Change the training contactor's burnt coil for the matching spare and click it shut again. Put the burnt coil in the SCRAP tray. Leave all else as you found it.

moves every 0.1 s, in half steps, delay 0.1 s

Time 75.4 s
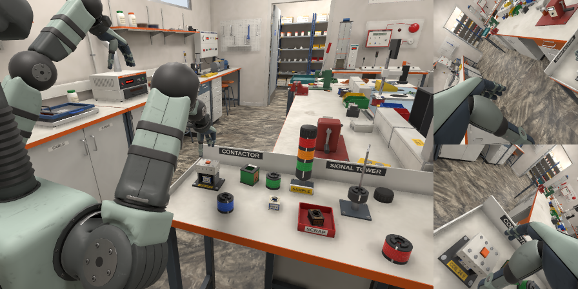C523 R487587455501600501535499594080t512491603i520588605m505588606r491534555e480516364 L419512465501600500456500410081t513510603i518411604m503411605r489410602e392509396

R480466451
R486478465
R493490481
hold
hold
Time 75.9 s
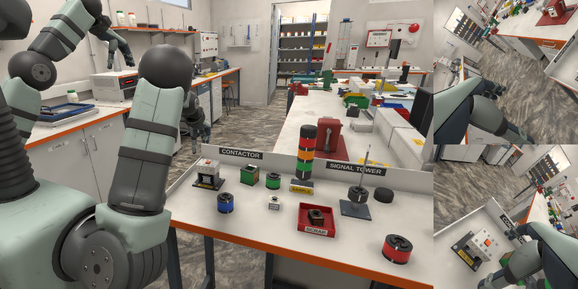C523 R483580445501600500535499594080t512491603i520588605m505588606r491534555e479508354 L419512465501600500456500410081t513510603i518411604m503411605r489410602e392510397

hold
hold
hold
hold
hold
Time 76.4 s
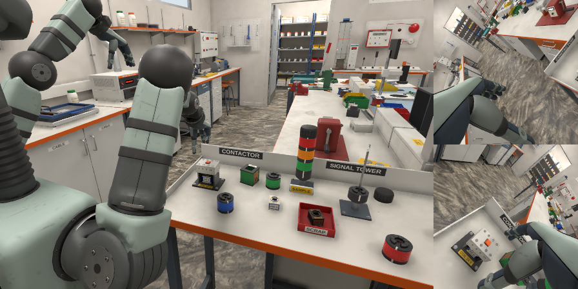C523 R483581445501600500535500594080t512491603i520588605m505588606r491534555e479508354 L419512465501600500456500410081t513510603i518411604m503411605r489410602e392510397

hold
hold
hold
hold
hold
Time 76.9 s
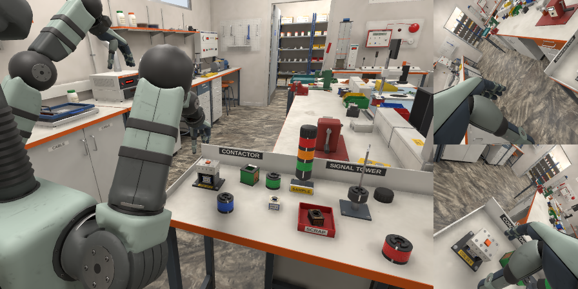C523 R483581445501600500535500594080t512491603i520588605m505588606r491534555e479508354 L419512465501600500456500410081t513510603i518411604m503411605r489410602e392510397

done
